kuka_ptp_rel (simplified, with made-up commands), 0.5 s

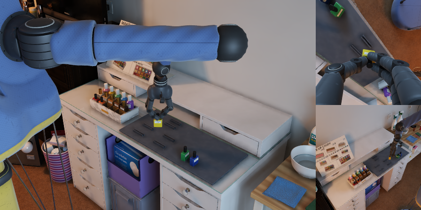R joints 91 58 -115 122 -61 -13 23, 609 -301 187, 9 12 -99, -60 80 4, 2, tips 0 -13 176, 15 7 176, -15 16 178. Torso joints 838. Base. Camera -639 -1132 1136, 71 48 -51, 55 -83 -1

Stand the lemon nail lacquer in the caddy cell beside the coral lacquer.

PTP_REL {A1 -0.84, A2 -13.60, A3 2.10, A4 -0.73, A5 -2.76, A6 -2.83, A7 25.64}
GRIP(0.0)
SET_torso({t1 -5.6})
